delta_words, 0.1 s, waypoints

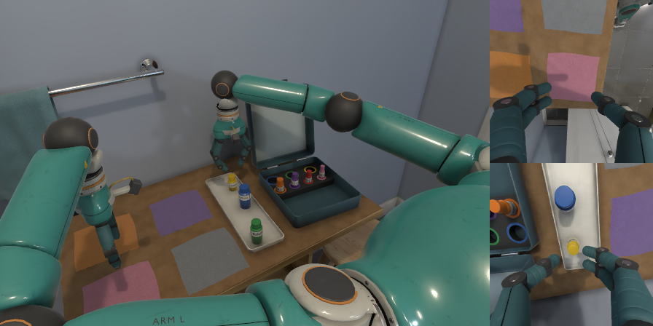R -63 493 777, 0 100 0, -94 0 -33, 34, tips 0 -26 145, 12 25 147, -12 25 147. L -280 452 428, -1 100 -1, 47 0 -88, 59, tips 0 39 145, 12 -38 147, -12 -38 146. Camera 593, -3 54 84, 100 5 0

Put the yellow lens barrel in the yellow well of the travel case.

R left 1 down 10 open 1t500500500i500500500m500500500 L right 0 tipaway 0 close 1t500500500i500500500m500500500
